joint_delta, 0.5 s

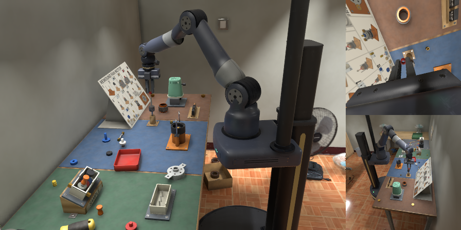R joints 44 48 62 0 69 57, 463 -389 172, 1 -1 -100, -98 19 -1, 15. Torso joints 523. Base. Camera 344 1082 668, 0 -92 -40, -100 2 -5

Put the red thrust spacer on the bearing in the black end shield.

R450343742498421380485 B500500500
